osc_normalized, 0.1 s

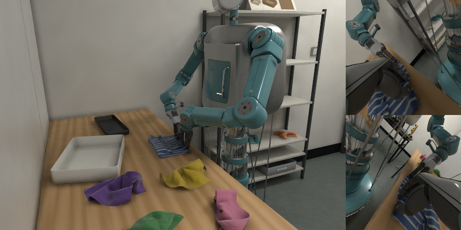R 272 -143 15, 0 3 -100, 5 100 3, 27, tips 15 26 124, 21 68 125, 4 70 124. L 289 5 14, 0 -3 -100, 18 98 -3, 19, tips 15 -32 122, 21 -65 124, 4 -68 124. Base. Camera 800 1097 532, -36 -89 -29, -92 38 -2

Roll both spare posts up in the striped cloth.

[0.000, 0.004, 0.002, 0.000, 0.000, 0.000, 0.64, 0.000, 0.006, -0.001, 0.000, 0.000, 0.000, 0.000, 0.000, 0.000, -0.003, -0.002, 0.001, 0.000, 0.000, 0.000, 0.83, -0.004, 0.012, 0.005, 0.000, 0.000, 0.000, 0.000, 0.000, 0.000, 0.000, 0.000, 0.000]
